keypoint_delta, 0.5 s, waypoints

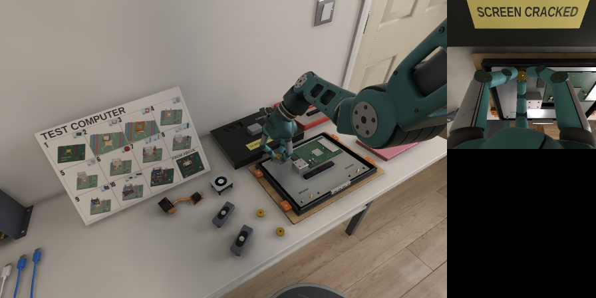R 116 514 516, 0 100 0, 100 0 -7, 21, tips 0 -17 151, 16 10 151, -17 10 152. Base. Camera 559, -9 67 74, 99 13 0

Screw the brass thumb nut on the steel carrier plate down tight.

R501489499495500502504500501t500498501i502500501m499501500 B500500500
